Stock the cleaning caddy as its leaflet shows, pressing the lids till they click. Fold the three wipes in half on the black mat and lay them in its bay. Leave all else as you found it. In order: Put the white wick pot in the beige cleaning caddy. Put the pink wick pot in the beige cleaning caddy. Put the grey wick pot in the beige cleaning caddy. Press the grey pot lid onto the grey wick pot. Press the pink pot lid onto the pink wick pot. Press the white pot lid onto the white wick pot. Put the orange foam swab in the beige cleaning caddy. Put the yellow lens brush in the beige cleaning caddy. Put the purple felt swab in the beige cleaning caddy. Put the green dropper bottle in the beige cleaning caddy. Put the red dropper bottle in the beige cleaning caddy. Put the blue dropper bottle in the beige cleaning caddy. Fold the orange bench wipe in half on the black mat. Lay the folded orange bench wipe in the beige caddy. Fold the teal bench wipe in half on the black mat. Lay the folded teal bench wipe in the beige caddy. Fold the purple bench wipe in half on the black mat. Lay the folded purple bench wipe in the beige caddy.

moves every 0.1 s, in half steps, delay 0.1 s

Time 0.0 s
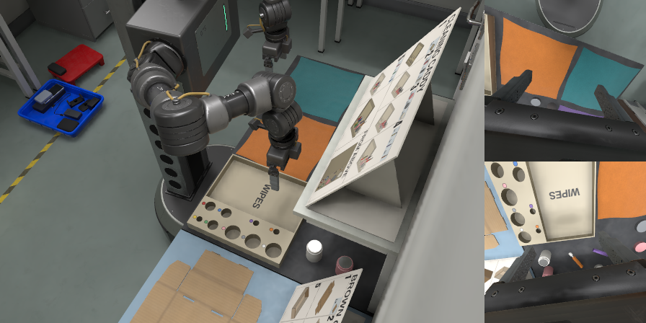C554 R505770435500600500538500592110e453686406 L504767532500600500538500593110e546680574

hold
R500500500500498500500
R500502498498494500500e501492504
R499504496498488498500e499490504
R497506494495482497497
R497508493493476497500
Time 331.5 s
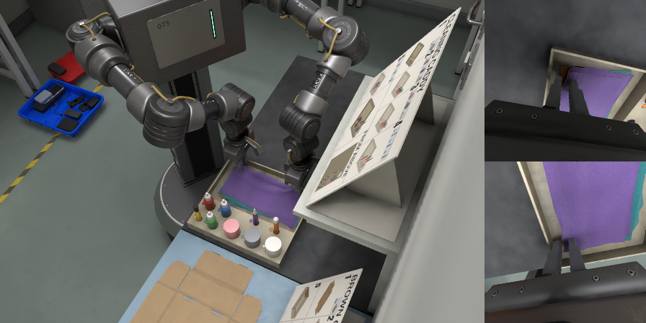C554 R473810471500600500454500411014e437711433 L517810447500600500453500412014e547706489

R494464489500500500507 L495464493500500500505
R492466489 L489468496
R489470494500500500518 L486474501500500500515
R482466499 L478470504
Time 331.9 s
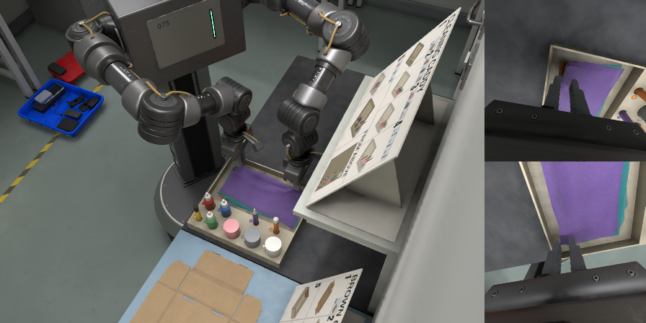C554 R472803469500600499454500411021e435706431 L516804446500600500453500412019e547702489

R476458501500500500508 L473462505500500500509
R467454500 L469456508
R461456499500500500507 L467454510502500500508e485462497
R460460502 L467454510
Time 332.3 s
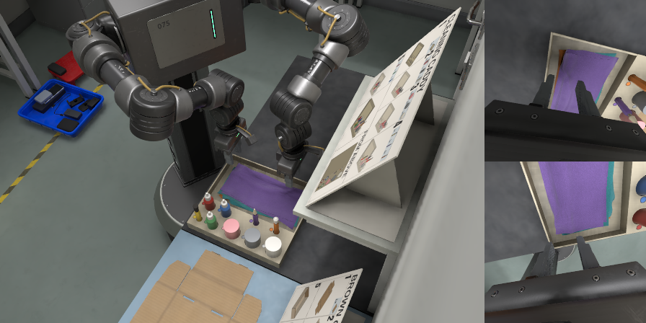C554 R468795469501600499454500411040e431699429 L511796447500600499453499412038e546697489

R464462501500500502503 L471458508500500500504
R470470502 L479466508
R478478502 L487476507
R490488502
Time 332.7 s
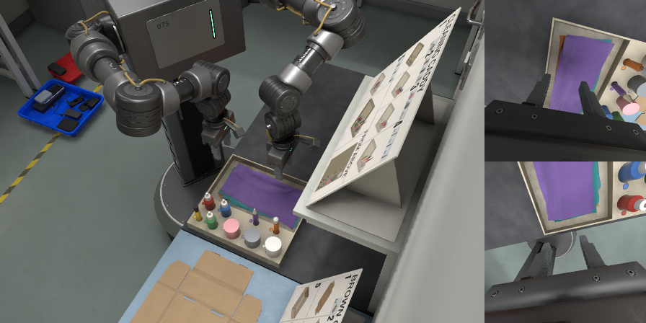C554 R460788469500600499454500411050e426693427 L505788449500600500453500412050e543691488

R498496498 L498496500
hold
hold
hold
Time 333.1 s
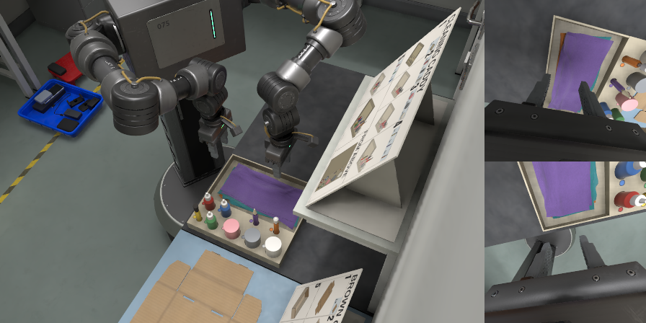C554 R459786469500600500454500411050e425692426 L505786449500600500453500412050e543690489

R506508499500500500496 L504508497500500500495
R512516498500500500486 L511518494500500500485
R524528495 L518530490
R531536494500500500476e520524506 L526536487500500500476
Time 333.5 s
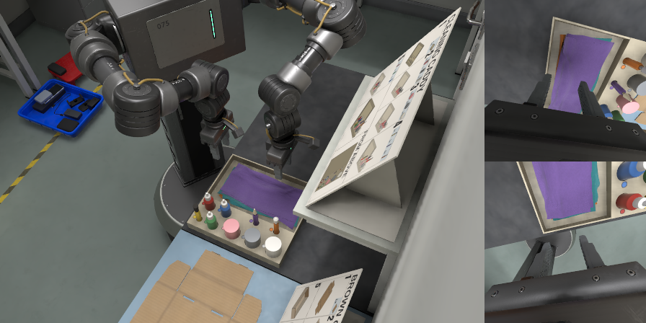C554 R460788469500600500454499411041e426693427 L506789449500600500453500412041e543691488

R535540493 L528542486
R533540492500500498490 L530542486500500500490
R533542494 L530542486
R533542494500500500495 L528542484500500500495
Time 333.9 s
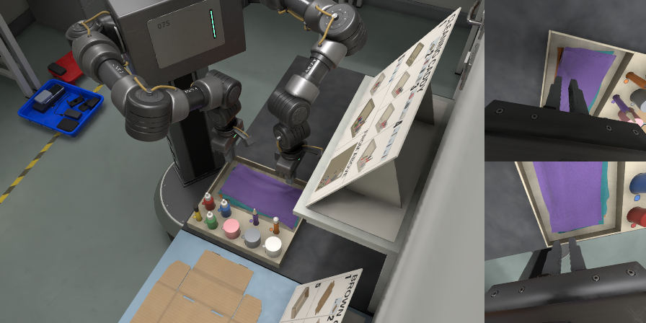C554 R467797468500600500454500411015e430699428 L512797446500600500453500412014e544697488

R529540494 L522542488
R524538497 L517538493
R514536499 L510534498
R507530503 L504528501
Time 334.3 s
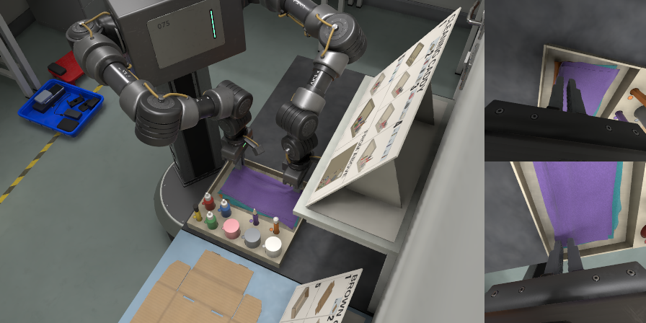C554 R473805467499600500454500411009e434706430 L516805444500600501453500412008e545703487

R503524504 L503524504
R501520504 L503520504
R501518504 L501516504
R501516504 L501514504
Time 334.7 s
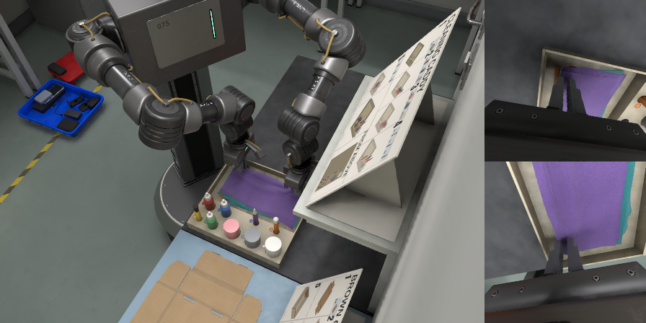C554 R473810467499600500454500411009e435711431 L517810444500600500453500412008e545707487

R500512502 L501512504
R500512502500500500497 L500512502
R501512504 L500512502
R503512504 L502512502
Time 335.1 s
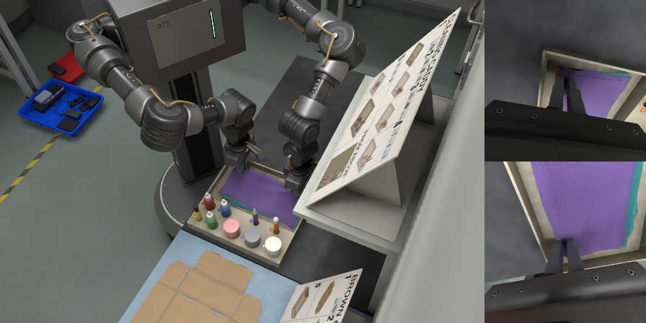C554 R474813468500600500454500411009e436713432 L517813445500600500453500412008e545709487

R502508502500500498506 L502508502
hold
hold
hold
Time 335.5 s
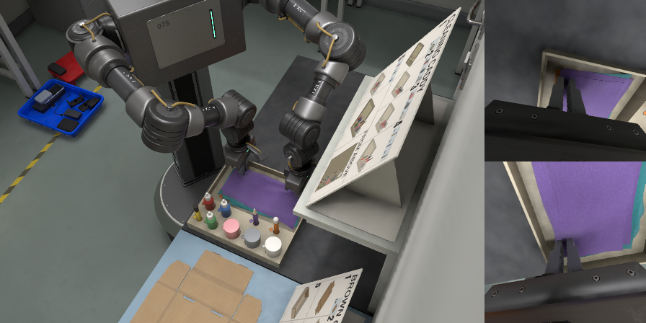C554 R474814468500600500454500411008e436715432 L517814445500600500453500412008e545710487

hold
R500490500 L500492500
R500478498500500500503 L500480500500500500505e500478500
R500470498 L500472500
R498468500500500502503 L498466500
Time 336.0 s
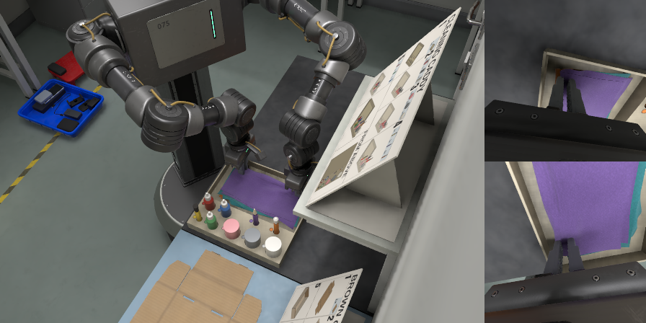C554 R474812468500600500454500411011e436713432 L517812445500600500453500412008e545708487

R496464501 L496464501
R496462501500500500512 L496462501500500500512
R486460503 L491462504
R479458506500500500516e489462494 L485456505500500500517
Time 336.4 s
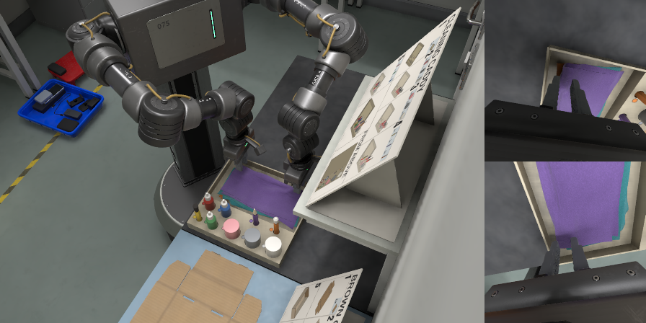C554 R474805468500600500454500411026e435708431 L517805445500600500453500412025e546703488

R471456508e484458491 L477454508
R469454508500500500515 L474452511500500500516
R467452506 L472452512
R467454506500500500511 L472452512500500500511
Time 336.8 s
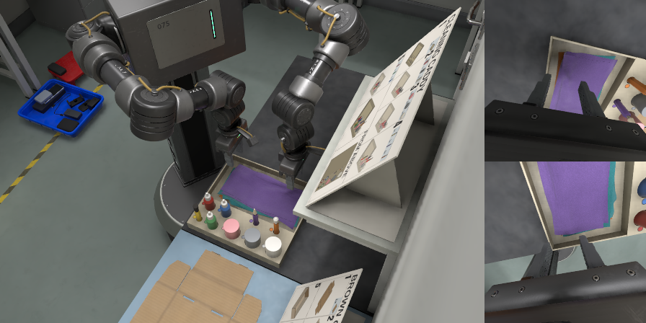C554 R468796469500600500454500411055e432700429 L513796447500600500453500412055e546697489

R468454504 L472454512
R468454504500500502510 L471454510500500500510
R468454504 L471454510
R470458502500500502504 L473456509500500500504
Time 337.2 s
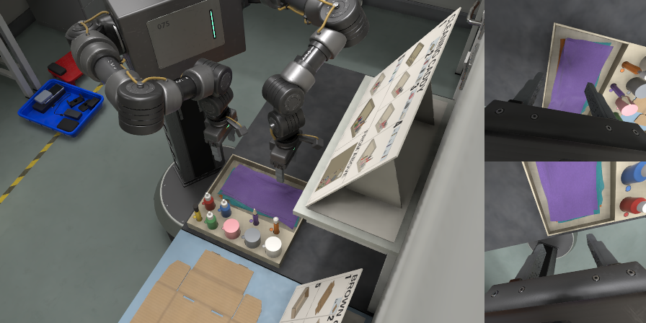C554 R462787470500600500454500411076e427692428 L507787449500600500453500412076e545690489

R476466503500500500500 L479466508
R484476501 L487478505
R492488502 L493490503
L498496502
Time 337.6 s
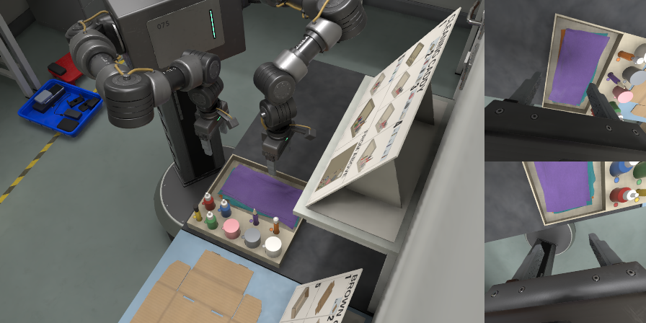C554 R457779471500600500454500411080e423686427 L503779450500600499453499412080e543686490

Le496490501
hold
hold
hold
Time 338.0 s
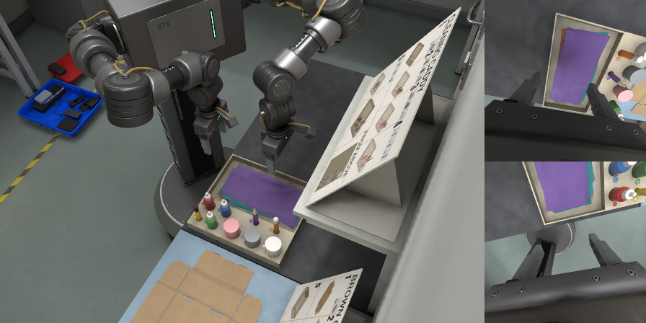C554 R456779471500600500454500411080e423686427 L503779451500600500453500412080e542684490

hold
hold
hold
hold
